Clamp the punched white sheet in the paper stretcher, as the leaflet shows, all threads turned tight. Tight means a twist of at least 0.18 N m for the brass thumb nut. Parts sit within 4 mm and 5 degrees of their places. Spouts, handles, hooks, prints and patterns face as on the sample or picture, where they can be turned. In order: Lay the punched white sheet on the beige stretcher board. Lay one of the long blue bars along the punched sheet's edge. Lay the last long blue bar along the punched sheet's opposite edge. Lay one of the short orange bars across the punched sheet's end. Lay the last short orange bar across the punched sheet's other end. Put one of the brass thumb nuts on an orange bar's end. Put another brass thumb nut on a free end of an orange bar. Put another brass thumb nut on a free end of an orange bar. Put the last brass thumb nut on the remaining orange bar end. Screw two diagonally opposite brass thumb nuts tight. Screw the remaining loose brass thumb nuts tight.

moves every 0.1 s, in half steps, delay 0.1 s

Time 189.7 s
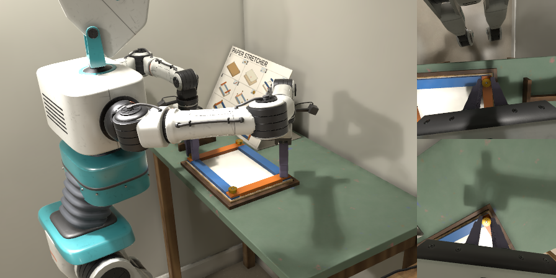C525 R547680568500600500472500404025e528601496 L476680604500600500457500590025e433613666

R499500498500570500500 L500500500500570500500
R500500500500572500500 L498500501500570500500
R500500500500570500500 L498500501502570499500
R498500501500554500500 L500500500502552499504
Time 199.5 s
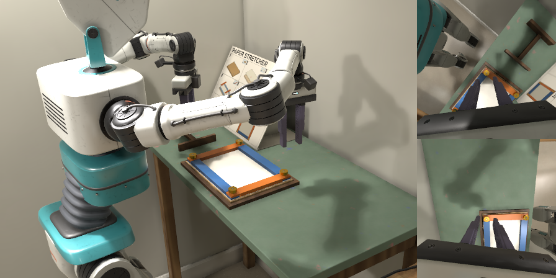C525 R550651560500600500405500469038e525590490 L476651604500600500526500597038e434598664

hold
hold
hold
hold
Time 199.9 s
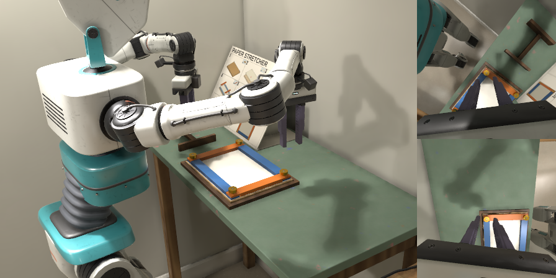C525 R550651560500600500405500469038e525590490 L476651604500600500526500597038e434598664

hold
hold
hold
hold
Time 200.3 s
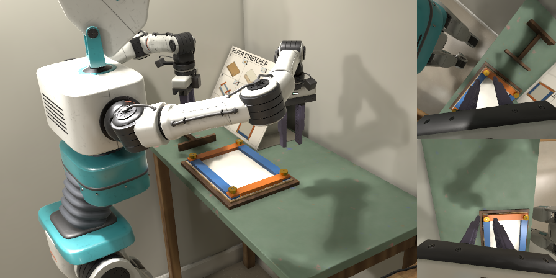C525 R550651560500600500405500469038e525590490 L476651604500600500526500597038e434598664

done
